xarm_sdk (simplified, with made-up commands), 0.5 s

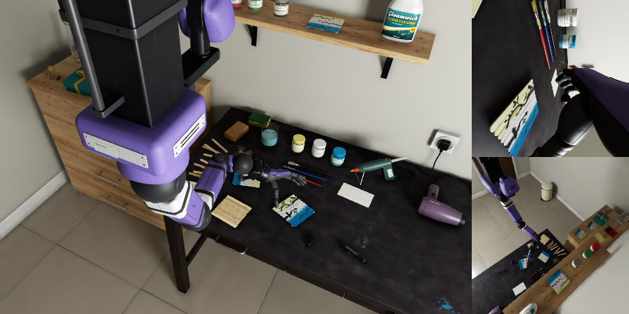R 506 -167 62, -23 -71 -67, 95 -31 0, 93, tips 15 -25 115, 21 118 110, 4 120 114, -12 120 110, -29 115 88. Base. Camera -424 -381 1143, 65 31 -69, 44 -90 1
arm.set_servo_cartesian([505.8, -167.2, 61.6, 179.7, 47.9, 71.6])
arm.set_gripper_position(850)
arm.move_thumb(14.6, -25.3, 115.0)
arm.move_index(21.3, 118.3, 110.0)
arm.move_middle(3.9, 119.7, 113.7)
arm.move_ring(-12.4, 120.3, 109.9)
arm.move_little(-28.8, 114.7, 88.0)
base.move(0.0, 0.0, 0.0)

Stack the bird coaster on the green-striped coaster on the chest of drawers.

arm.set_servo_cartesian([498.0, -183.9, 15.6, 179.0, 45.9, 65.7])
arm.move_thumb(14.5, -25.5, 114.9)
arm.move_index(21.2, 118.4, 110.0)
arm.move_middle(4.0, 120.0, 113.2)
arm.move_ring(-12.3, 120.5, 110.6)
arm.move_little(-28.7, 114.4, 88.3)
